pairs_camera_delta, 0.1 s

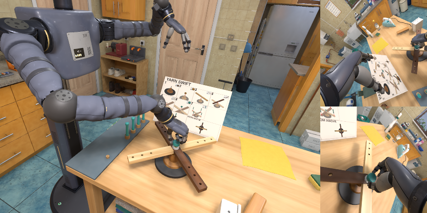R 74 157 771, -8 87 50, 100 6 5, 17, tips 15 24 125, 15 69 125, 7 43 75, -10 40 66, -21 39 60. L 77 -297 875, -9 86 49, -91 -26 30, 96, tips 15 12 123, 21 -106 124, 4 -106 125, -13 -107 122, -28 -104 102. Base. Camera 648, 8 -86 -50

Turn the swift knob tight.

R: position x=+0 y=+1 z=+0 rotation rx=+0.1 ry=+0.1 rz=+0.0 grip=-17 thumb thumb_x=+1 thumb_y=+15 thumb_z=-4 index index_x=+2 index_y=-17 index_z=-4 middle middle_x=+0 middle_y=+0 middle_z=-2 ring ring_x=+0 ring_y=+0 ring_z=-3 little little_x=+0 little_y=+0 little_z=-3 | L: position x=+0 y=+0 z=-1 | base forward=+0 left=+0 turn_left=+0.0
